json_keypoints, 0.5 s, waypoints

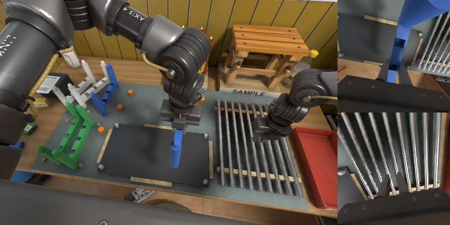R 469 -305 118, 0 0 -100, 1 -100 0, 20. L 395 16 242, 0 0 -100, -2 -100 0, 24. Base. Head 9 54. Camera 122 10 717, 57 9 -81, 15 -99 0
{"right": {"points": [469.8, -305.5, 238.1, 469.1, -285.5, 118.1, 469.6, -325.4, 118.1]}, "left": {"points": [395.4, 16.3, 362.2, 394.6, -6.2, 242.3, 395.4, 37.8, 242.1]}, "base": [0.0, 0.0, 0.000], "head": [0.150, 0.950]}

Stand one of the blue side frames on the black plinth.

{"right": {"points": [469.7, -305.4, 238.1, 468.9, -285.5, 118.1, 469.5, -325.3, 118.1]}, "left": {"points": [393.3, -99.2, 304.3, 392.4, -110.1, 184.4, 392.1, -89.9, 184.3]}}
